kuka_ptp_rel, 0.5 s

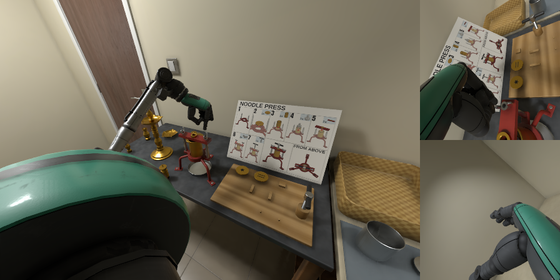R joints 6 13 63 128 87 -63 44, 385 -449 376, 71 70 11, 67 -71 21, 96, tips 15 -12 123, 21 106 124, 4 106 125, -13 107 122, -28 104 102. L joints -3 66 45 95 97 -95 -44, 394 506 249, 8 -4 -100, -76 65 -9, 0, tips 21 -44 80, 17 -47 124, 6 -43 75, -10 -41 66, -22 -39 60. Torso joints 264. Base. Head 52 29. Camera 103 71 519, 49 69 -54, 78 -62 -8

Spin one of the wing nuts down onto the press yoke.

R: PTP_REL {A1 -0.03, A2 -0.08, A3 -0.06, A4 -0.07, A5 -0.01, A6 0.02, A7 -0.15}
L: PTP_REL {A1 -5.73, A2 -13.07, A3 8.67, A4 16.31, A5 -18.41, A6 11.29, A7 22.76}
L: SET_index({index_x 0.2, index_y -0.1, index_z -0.3})
